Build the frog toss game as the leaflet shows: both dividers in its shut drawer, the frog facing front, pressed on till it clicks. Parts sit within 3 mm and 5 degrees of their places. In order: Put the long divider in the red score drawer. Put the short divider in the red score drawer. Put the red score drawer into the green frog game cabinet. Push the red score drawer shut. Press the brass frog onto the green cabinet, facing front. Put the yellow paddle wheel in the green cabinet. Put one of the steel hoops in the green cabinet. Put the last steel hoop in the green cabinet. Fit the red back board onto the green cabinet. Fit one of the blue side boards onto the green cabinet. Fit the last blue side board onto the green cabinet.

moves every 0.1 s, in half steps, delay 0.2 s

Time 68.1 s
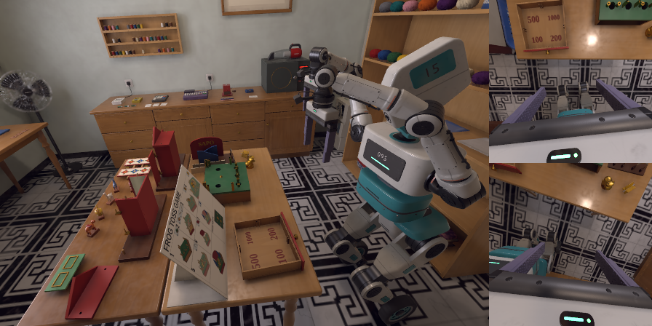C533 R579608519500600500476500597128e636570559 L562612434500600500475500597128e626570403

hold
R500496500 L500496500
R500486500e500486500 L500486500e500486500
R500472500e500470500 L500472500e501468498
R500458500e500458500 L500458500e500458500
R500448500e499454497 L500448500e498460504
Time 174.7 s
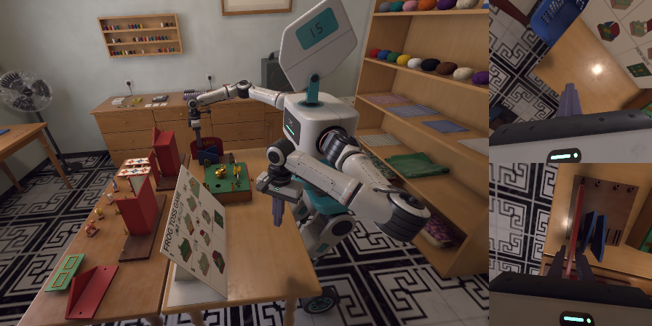C533 R425668566500600500521500402014e498589579 L522647381500600500415500553000e580597337

hold
hold
hold
hold
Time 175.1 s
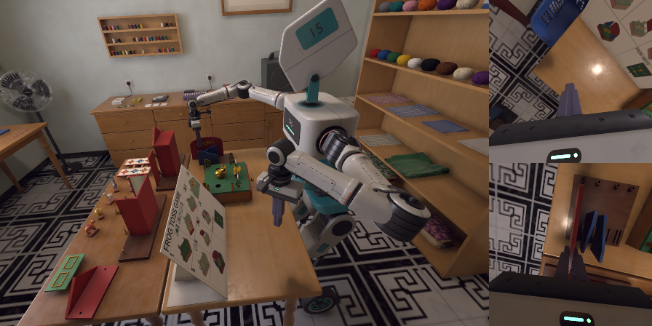C533 R425668566500600500521500402007e498589579 L522647381500600500415500553000e580597337

hold
hold
R500496500
R500478500
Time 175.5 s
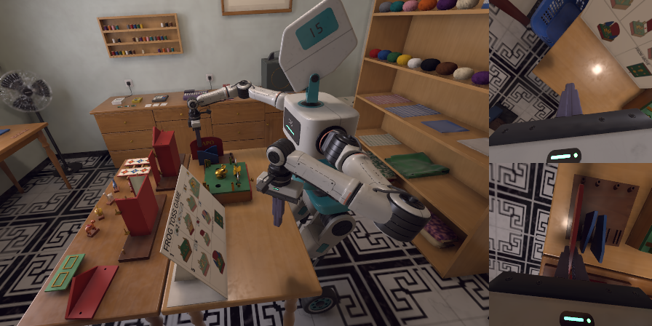C533 R425668566500600500521500402007e498589579 L522647381500600500415500553000e580597337

R500454500
R500430500
R500414500
R501408498
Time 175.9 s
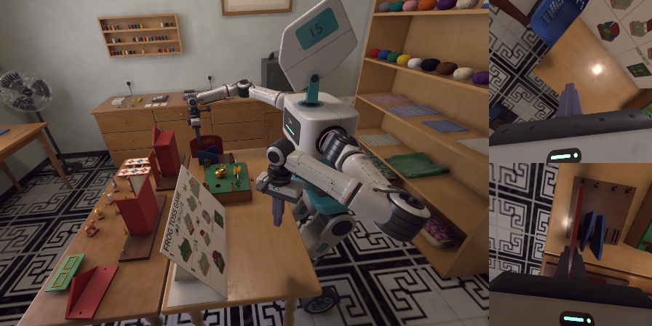C533 R425662566500600500521500402007e499585579 L522647381500600500415500553000e580597337

R501412498
R500430500
R500452500
R500474500
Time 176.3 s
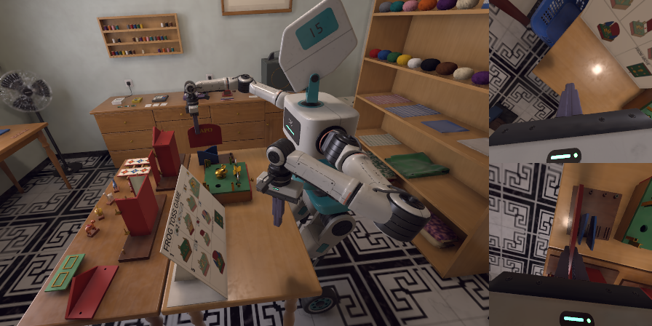C533 R425643566500600500521500402007e499579577 L522647381500600500415500553000e580597337

hold
hold
hold
hold
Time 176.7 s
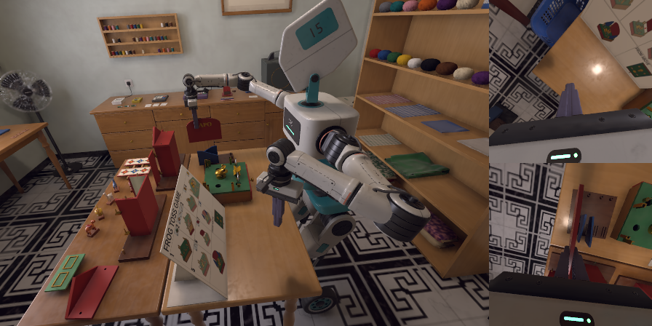C533 R425638566500600500521500402007e499578576 L522647381500600500415500553000e580597337

hold
hold
hold
R505498480500490500500
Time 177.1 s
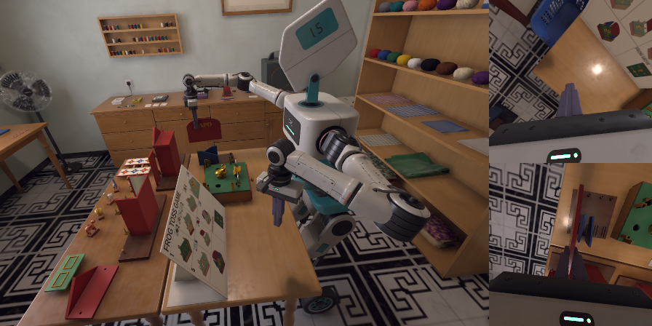C533 R425638566500600500521500402007e499578576 L522647381500600500415500553000e580597337

R511494456500480500500e507486499
R518488428500468500500
R523486406500456500500
R526484390500448500500
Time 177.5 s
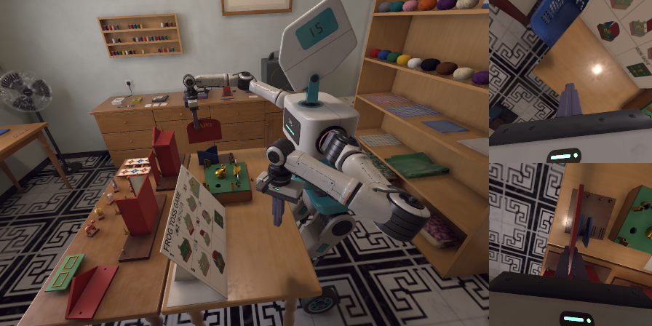C533 R427637559500600500531500405007e500575576 L522647381500600500415500553000e580597337

R529482380499444497500
R529480376499442497500
R530482374500442500500
R529482376500442500500e480480445
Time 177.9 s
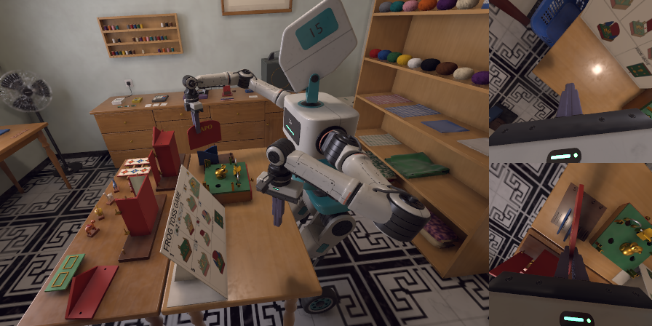C533 R433634535500600500565500424007e497572570 L522647381500600500415500553000e580597337

R529482376498442499500e481480439
R529482376498442499500
R528482378501442498500
R527484384501444498500
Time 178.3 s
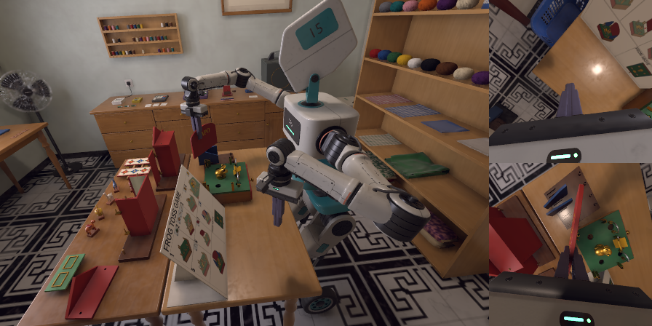C533 R440630504500600500594500465007e493569557 L522647381500600500415500553000e580597337

R526490390498448499500
R521510414497460501500
R513530439499472502500
R507544468500484500500
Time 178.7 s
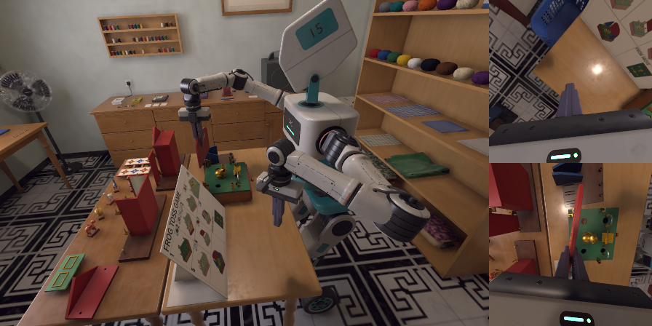C533 R445628483500600501600500500007e490569541 L522647381500600500415500553000e580597337

R502546487
R500530500
R499510502500500500500
R500498500
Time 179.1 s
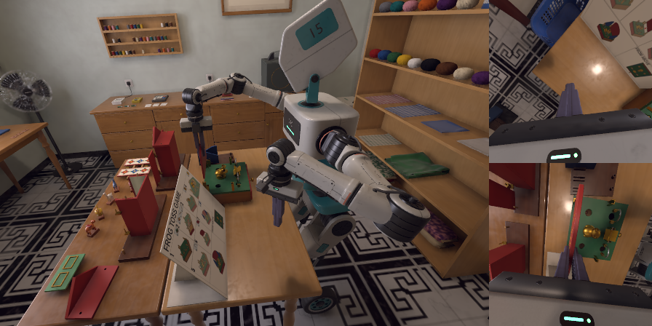C533 R447637477500600501600500510007e488572539 L522647381500600500415500553000e580597337

hold
hold
hold
hold
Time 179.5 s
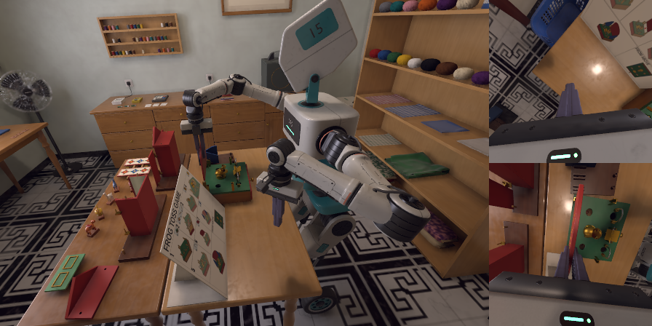C533 R447637477500600500599500510007e488572539 L522647381500600500415500553000e580597337

hold
R499498502
hold
hold
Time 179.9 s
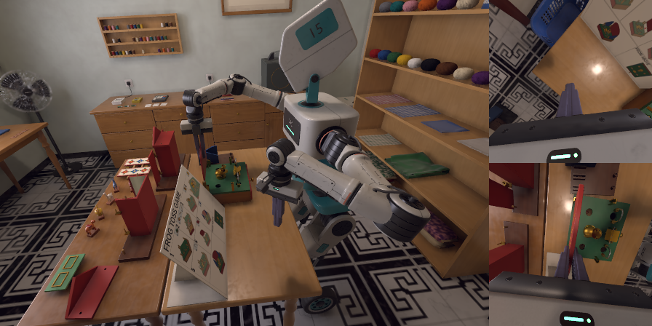C533 R447637477500600501599500510007e488572539 L522647381500600500415500553000e580597337

hold
hold
hold
hold
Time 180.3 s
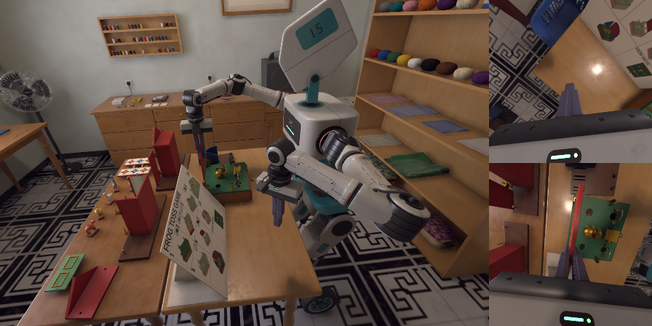C533 R447637477500600500600500510007e488572539 L522647381500600500415500553000e580597337

hold
hold
hold
R498504499
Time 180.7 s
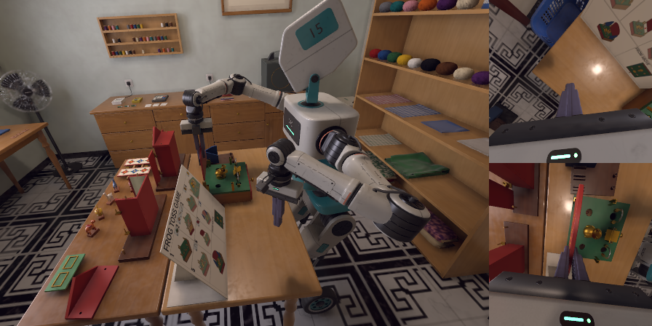C533 R447637477500600500600500510007e488572539 L522647381500600500415500553000e580597337

R496508498
R498512499e501498498
R500512500
R500510500
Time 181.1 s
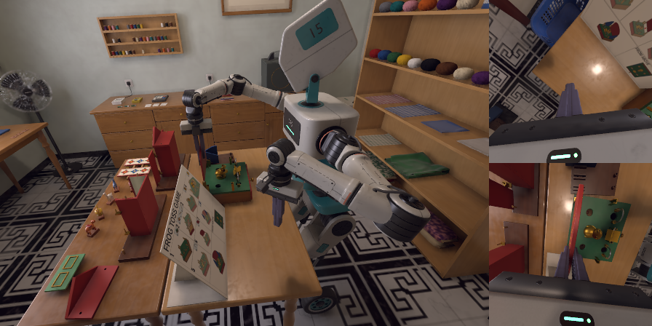C533 R446638477500600501600500510007e488573539 L522647381500600500415500553000e580597337

R500510500
R500508500
hold
hold
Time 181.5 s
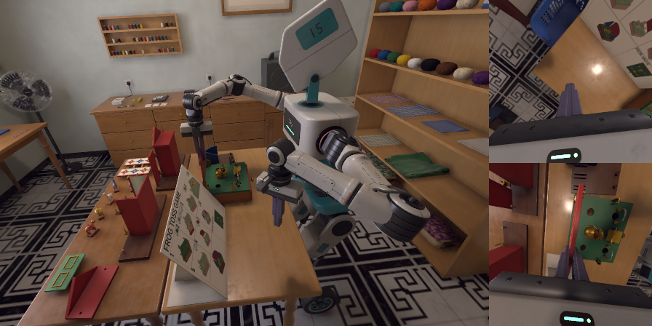C533 R446641477500600501600500510007e488573539 L522647381500600500415500553000e580597337

R500498500
hold
hold
R500512500
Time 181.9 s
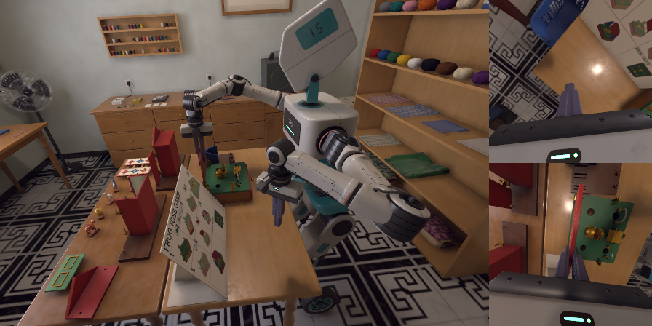C533 R446641477500600501600500510007e488573539 L522647381500600500415500553000e580597337

R500528500
R499536502
R499534502
R500534500
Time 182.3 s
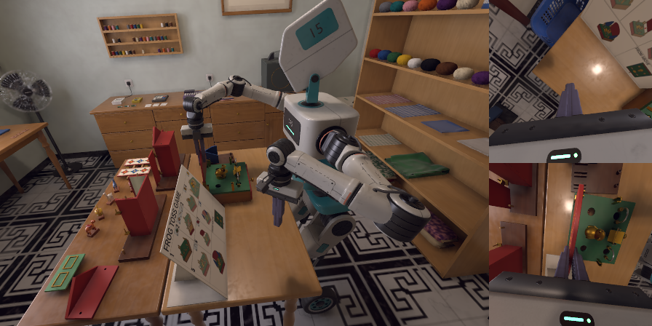C533 R446645477500600501599500510007e487575539 L522647381500600500415500553000e580597337

R500530500500500500511
R500518500
hold
hold
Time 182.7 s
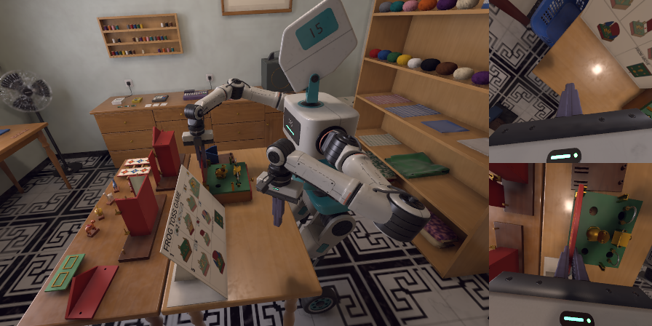C533 R446651477500600500600500510007e486578540 L522647381500600500415500553000e580597337

hold
hold
hold
hold
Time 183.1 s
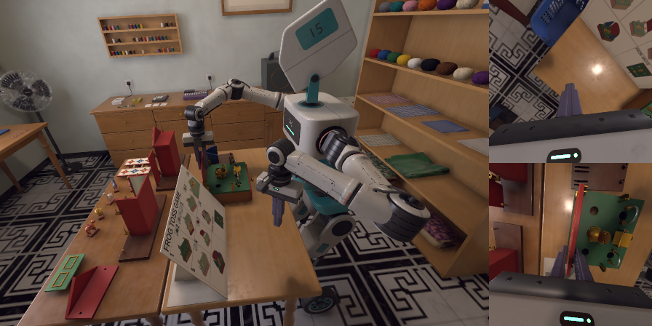C533 R446652477500600500600500510018e486578540 L522647381500600500415500553000e580597337

hold
R500474500
R500448500
R500428500
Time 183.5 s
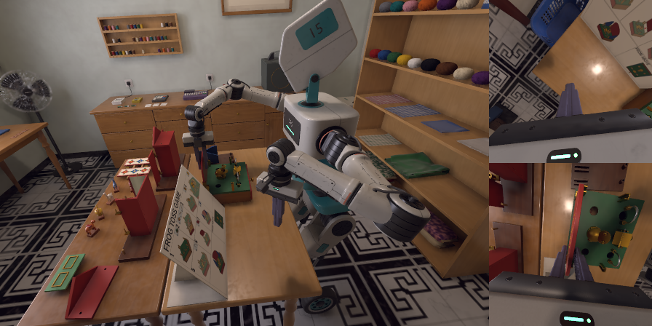C533 R446650477500600500600500510018e486577540 L522647381500600500415500553000e580597337

R501422503500498500500
R499426515500490500500
R497442532500478500504
R495472554500464500500
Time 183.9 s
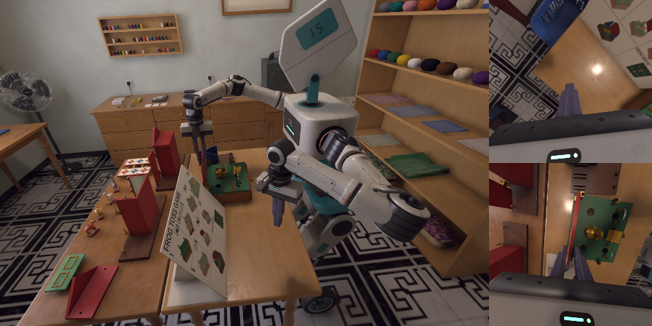C533 R446634478500600500599500513018e489571540 L522647381500600500415500553000e580597337

R494500575502450501500e509500558
R491518594500438500500
R489526606500428500500
R489532615501422498500
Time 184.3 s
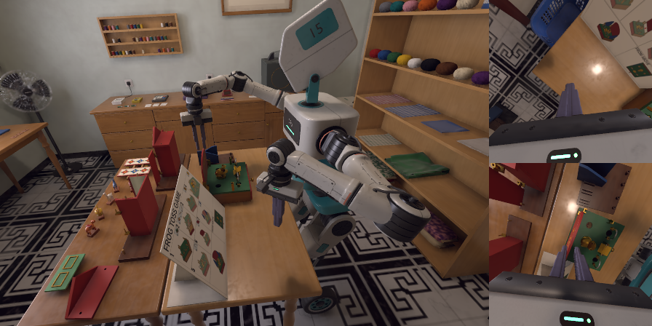C533 R445631491499600500591501541018e491571553 L522647381500600500415500553000e580597337

R489530620503418499500
R489530620503418499500
R490530618500420500500e532526570
R492530610500424500500e534522562
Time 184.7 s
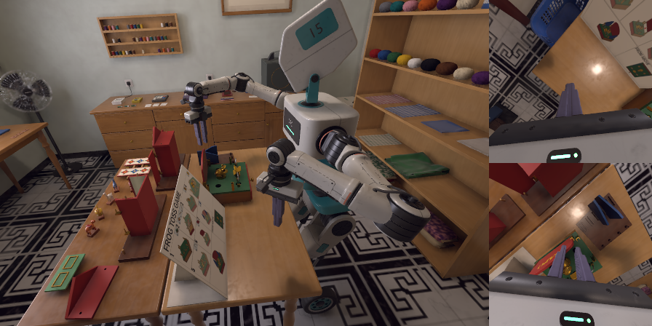C533 R442637516499600500553500585022e496579571 L522647381500600500415500553000e580597337

R491526598502432501500
R493532581503442499500
R494540564503454499500
R495550545502468501500
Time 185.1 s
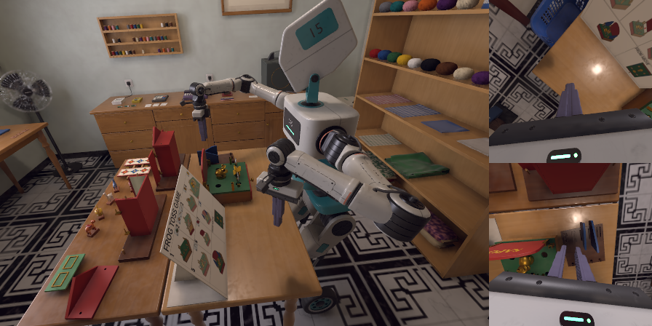C533 R440645541500600500497500600022e502584583 L522647381500600500415500553000e580597337

R496560530500480500500
R497558514500490500500
R500550504
R502528501
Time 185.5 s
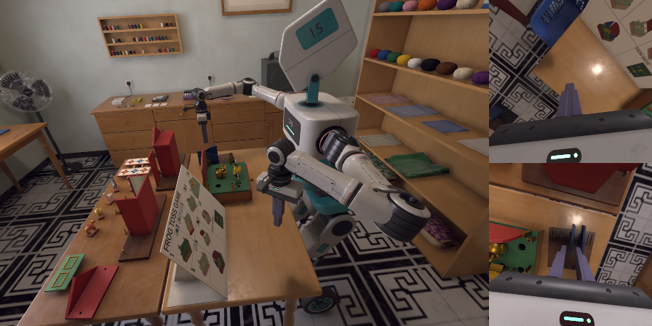C533 R439655548500600500480500598022e504589586 L522647381500600500415500553000e580597337

R500508500
hold
hold
hold
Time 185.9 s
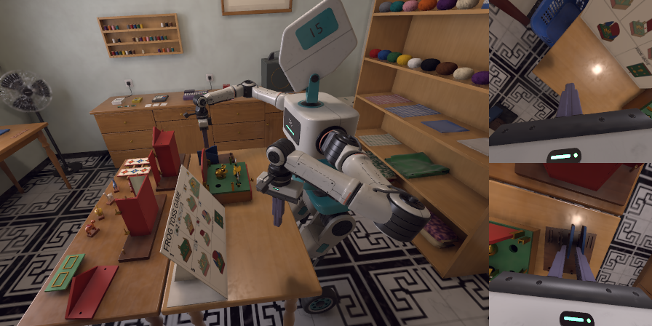C533 R439660548500600500480500598022e504591586 L522647381500600500415500553000e580597337

hold
hold
hold
hold
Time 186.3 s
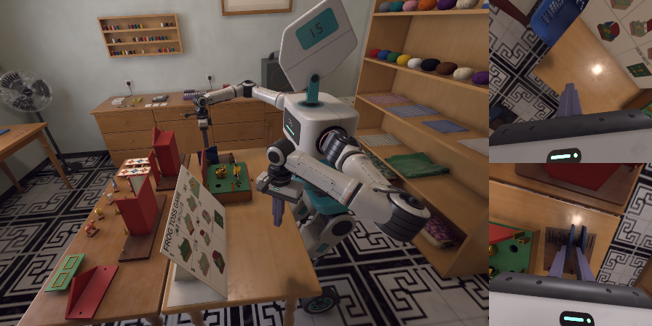C533 R439660548500600500480500598022e504591586 L522647381500600500415500553000e580597337

R500522500
R500544500
R500554500
R498550499e496514498
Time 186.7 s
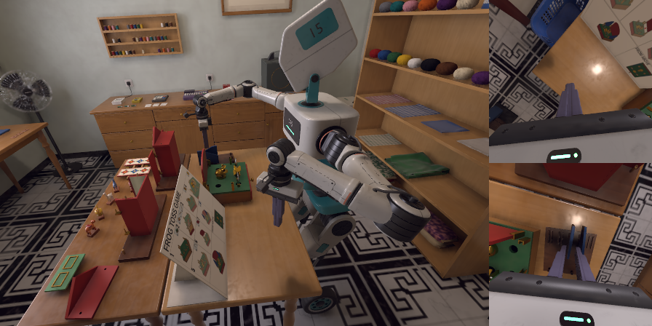C533 R439665548500600500480500598022e504592586 L522647381500600500415500553000e580597337

R498548499e494508495
R500546500e494510495
R500542500e496518498
R500536500500500500478e498516499
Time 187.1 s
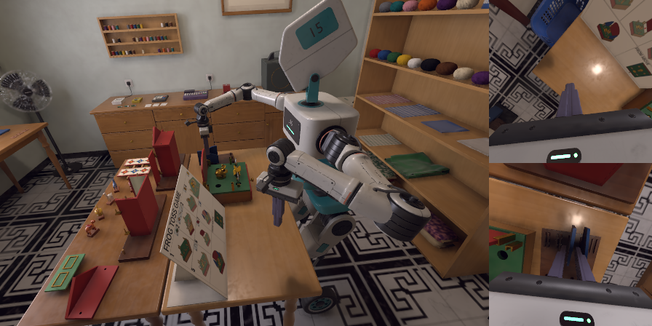C533 R439675548500600500480500598022e503595586 L522648381500600500415500553000e580598337

R500522500
R500510500
hold
hold
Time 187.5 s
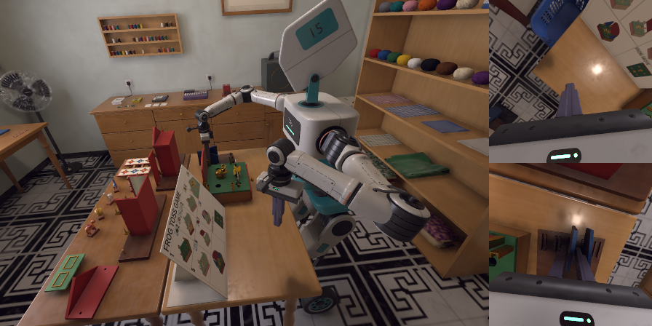C533 R439681548500600500480500598014e502597585 L522647381500600500415500553000e580597337

hold
hold
hold
R500474500
R500446500
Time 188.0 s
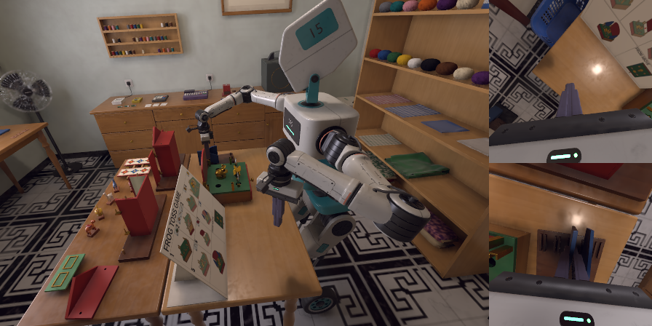C533 R439681548500600500480500598007e502598585 L522647381500600500415500553000e580597337

R501424498
R501416498
R500412500
R500414500
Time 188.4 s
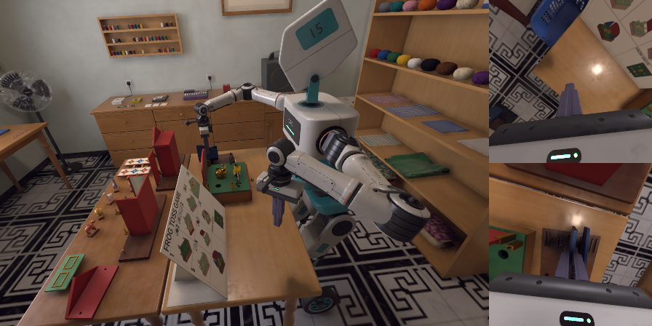C533 R439666548500600500480500598007e503593586 L522647381500600500415500553000e580597337

R501414494e503466495
R504416484e499462488
R509420469500502500500
R516426450
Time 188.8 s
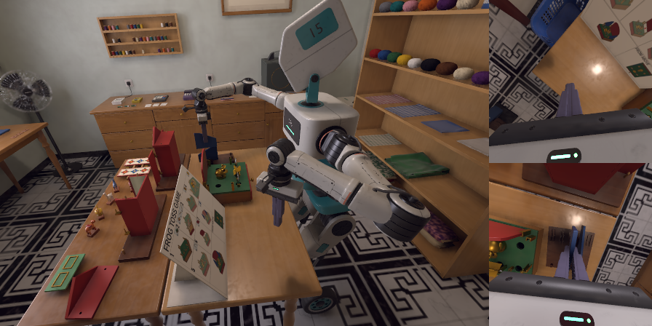C533 R440645545500600500480500598007e504585585 L522648381500600500415500553000e580597337

R523436422500502500500
R529446398501504498500
R533456387501504498500
R534460383498504499500e474466444
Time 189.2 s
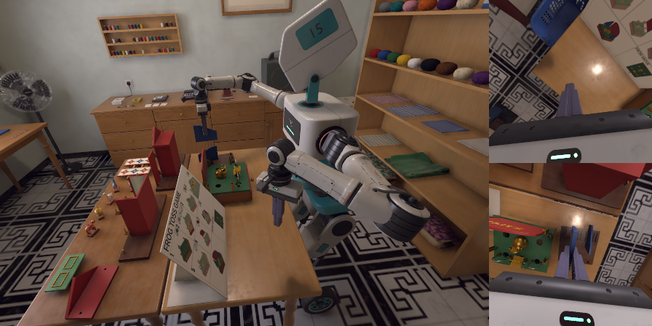C533 R445632527500600501482499598007e500579578 L522647381500600500415500553000e580597337

R534464383498504499500e477464439
R534464383498504499500e477466430
R535464381498504499500
R535464381499504502500
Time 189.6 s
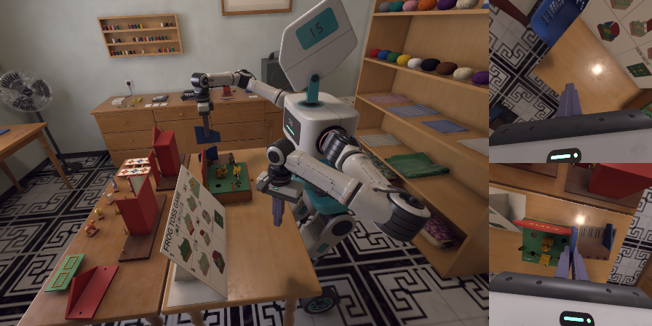C533 R452625505500600501485499599007e495571564 L522647381500600500415500553000e580597337

R534464383499504502500
R534466383498504499500
R533478387498504499500e498476407
R531496395
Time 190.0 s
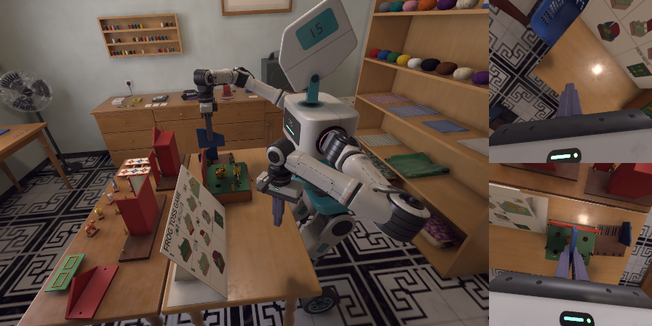C533 R460617479500600501488499599007e492566545 L522647381500600500415500553000e580597337

R523522422499502502500
R514548449498502499500
R506566474498502499500
R501572489
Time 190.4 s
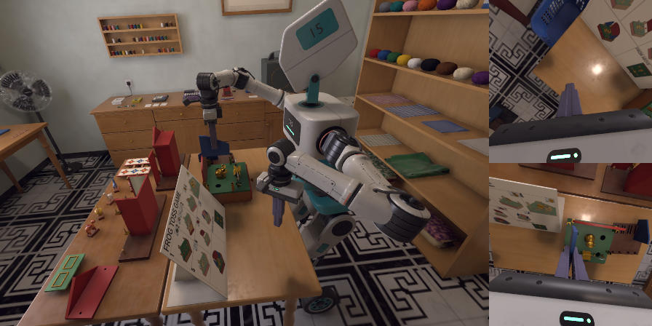C533 R466621461500600501490499600007e491565531 L522647381500600500415500553000e580597337

R501572498
R500574500
R500574500e488528505
R499572502e491524504
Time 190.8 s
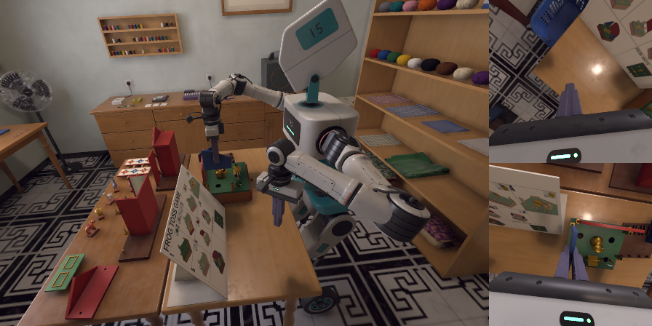C533 R466637460500600500491500600007e488572531 L522647381500600500415500553000e580597337

R500562500
R500552500
R500530500
hold
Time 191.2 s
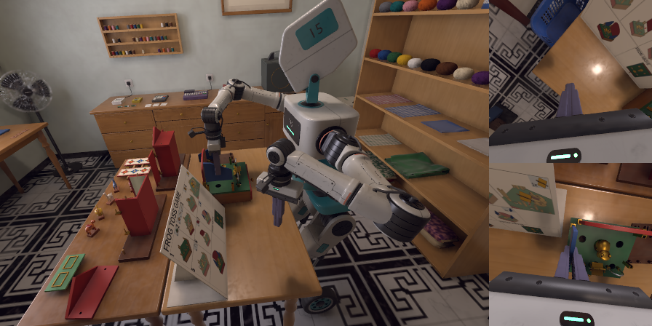C533 R466651460500600500490500600007e486578532 L522647381500600500415500553000e580597337

hold
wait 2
R500502500
R500504500
R500510500
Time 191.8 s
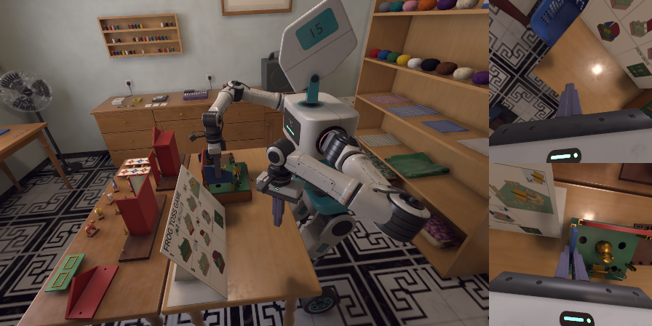C533 R466653460500600500491500600007e486579532 L522647381500600500415500553000e580597337

R500512500
R500512500
R500512500
hold
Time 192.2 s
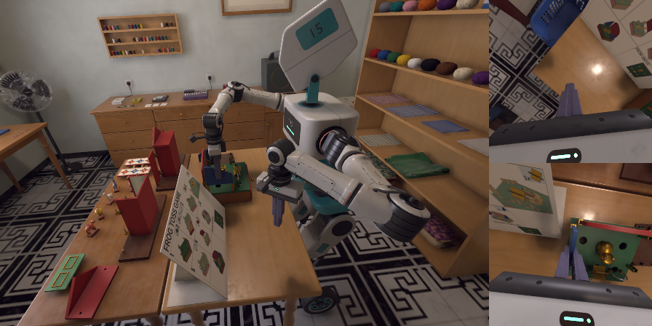C533 R466655460500600500490500600007e486580532 L522647381500600500415500553000e580597337

hold
hold
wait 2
R500516500
R500534500
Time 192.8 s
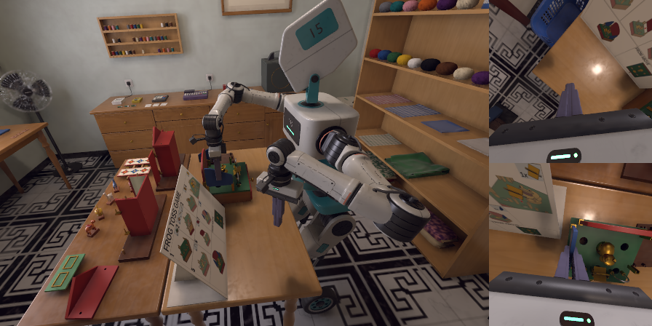C533 R466656460500600500490500600007e485580532 L522647381500600500415500553000e580597337

R500540500
R501536498500500500511
R501522498
hold
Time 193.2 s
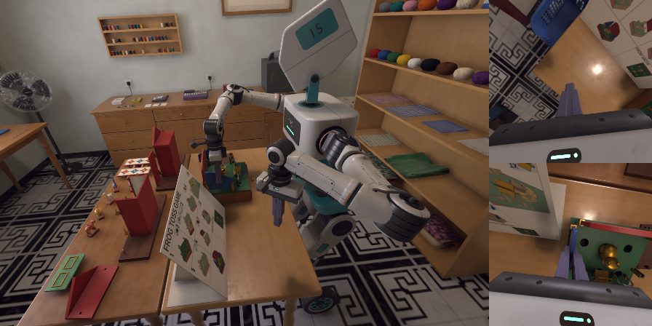C533 R466662460500600500491500600007e484584531 L522647381500600500415500553000e580597337

hold
hold
hold
hold
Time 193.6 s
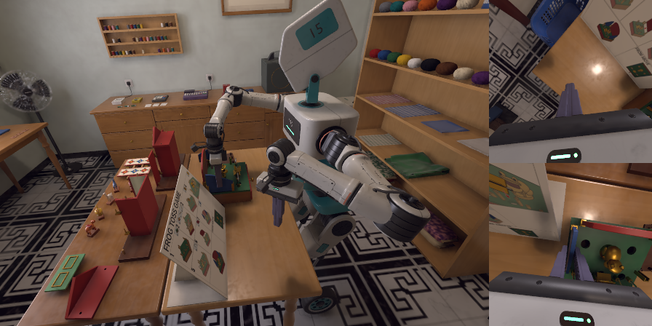C533 R466664460500600500490500600018e484584531 L522647381500600500415500553000e580597337

hold
hold
R499474502
R499446502
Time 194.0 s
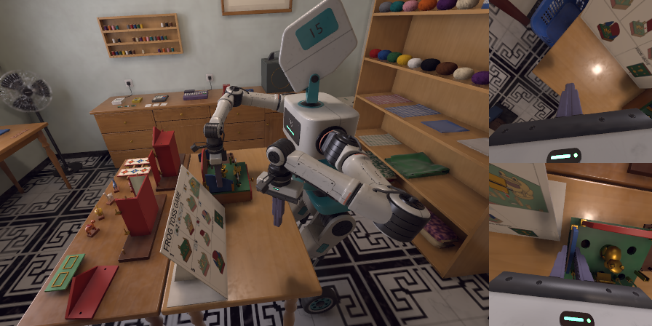C533 R466664460500600500490500600018e484584531 L522647381500600500415500553000e580597337

R500426500
R500418500
R500412500
R498414504500504500500e514456498
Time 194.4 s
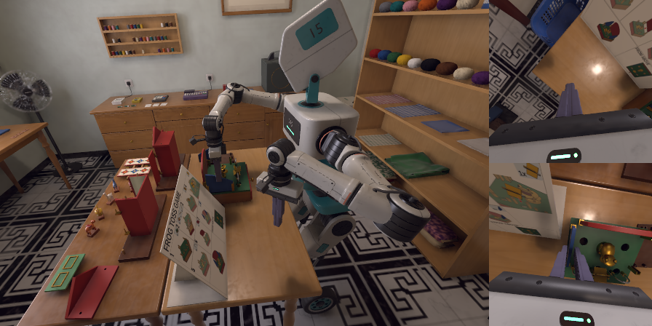C533 R466652460500600500490500600018e486578532 L522647381500600500415500553000e580597337

R496424516500516500500e515458510
R491438531500528500504
R486460551500544500500
R481478564501556498500
